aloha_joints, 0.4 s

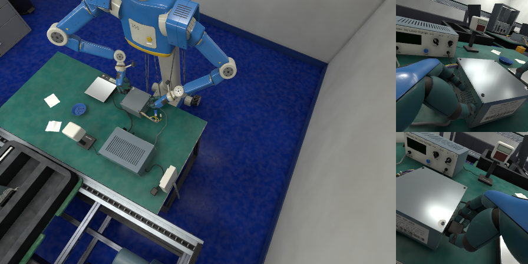R joints 53 51 -120 134 161 76 -37, 300 -91 66, 3 36 -93, 100 -8 1, 23, tips 15 26 124, 24 64 125, 5 65 125. L joints -7 58 -54 117 137 5 -41, 311 87 63, -5 -82 -57, -100 6 0, 19, tips 15 -23 124, 15 -71 125, 7 -43 74. Torso joints 661. Base. Camera 881 613 1297, -37 -12 -92, -40 92 5
[-0.131, 1.013, -0.943, 2.046, 2.383, 0.089, -0.713, 0.20, 0.015, -0.023, 0.124, 0.015, -0.071, 0.125, 0.007, -0.043, 0.074, 0.920, 0.887, -2.094, 2.342, 2.802, 1.328, -0.652, 0.24, 0.015, 0.026, 0.124, 0.024, 0.064, 0.125, 0.005, 0.065, 0.125, 0.661, 0.000, 0.000, 0.000]

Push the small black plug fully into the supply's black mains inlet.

[-0.111, 1.004, -0.972, 2.050, 2.385, 0.114, -0.715, 0.20, 0.016, -0.023, 0.124, 0.015, -0.071, 0.125, 0.007, -0.043, 0.075, 0.915, 0.850, -2.073, 2.337, 2.827, 1.352, -0.663, 0.09, 0.022, 0.067, 0.106, 0.020, 0.039, 0.114, 0.005, 0.048, 0.117, 0.661, 0.000, 0.000, 0.000]
